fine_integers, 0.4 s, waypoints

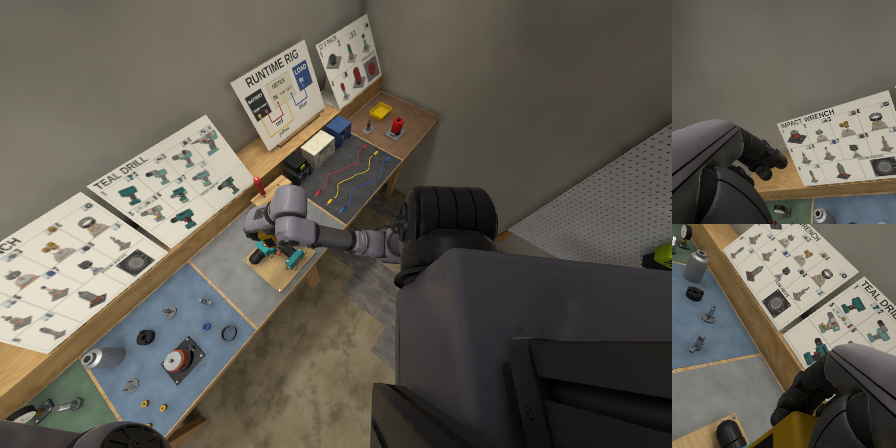R 415 -315 1100, 3 -1 -100, 100 0 3, 33, tips -3 22 121, 22 66 125, 5 74 126, -14 80 121, -32 66 109. L 620 -50 1498, 0 0 -100, -100 0 0, 96, tips 15 12 123, 26 -105 124, 5 -106 125, -16 -106 122, -40 -102 103. Base. Head -83 62. Camera 168 -63 1723, 6 -46 -89, -99 -12 0
41480,-31530,109972,21994,21946,207,3280,-284,2230,12134,2223,6650,12450,500,7371,12572,-1371,7966,12147,-3211,6636,10947,62047,-4993,149795,22206,-22210,-15,9600,1504,1198,12309,2592,-10542,12444,500,-10619,12530,-1612,-10633,12169,-3972,-10202,10319,0,0,0,-14492,10882

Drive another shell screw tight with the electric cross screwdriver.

38404,-29407,109685,22169,21765,313,1807,1117,6384,10584,2028,4600,11660,500,5730,12027,-1364,7299,12053,-3173,6629,10945,62072,-5017,149815,22217,-22213,-1,9600,1500,1194,12310,2591,-10540,12445,500,-10616,12531,-1611,-10632,12169,-3972,-10201,10319,1,-8,0,-14490,10882
